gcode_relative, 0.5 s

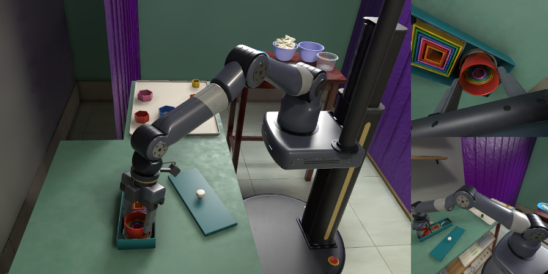R 630 421 55, 17 15 -97, -69 72 -1, 65. Base. Camera 581 1075 754, -14 -82 -56, -99 13 6

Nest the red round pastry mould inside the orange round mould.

G91 G1 X0.1 Y0.0 Z-9.1 A0.0 B0.0 C0.0 S61.7
